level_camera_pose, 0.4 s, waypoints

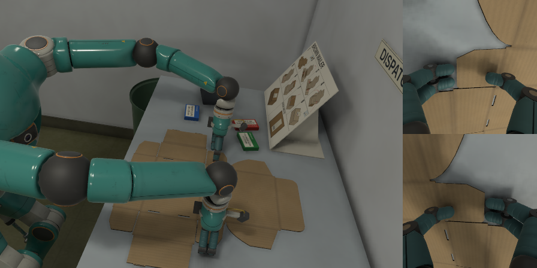R 103 734 583, 2 99 14, -10 14 -98, 45, tips 0 -32 130, 12 31 130, -12 30 130. L 135 734 913, -1 99 -14, -9 -14 -99, 45, tips 0 32 130, 12 -30 130, -12 -31 130. Base. Camera 1537, 7 58 81, 99 -12 0
R526683396502599514490514402045t500500500i500500500m500500500 L534683478499599486491486401045t500500500i500500500m500500500 B500500500

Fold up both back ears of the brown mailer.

R526678399501599514490515402046t500500499i500501501m500500501 L533679476498599485491485401045
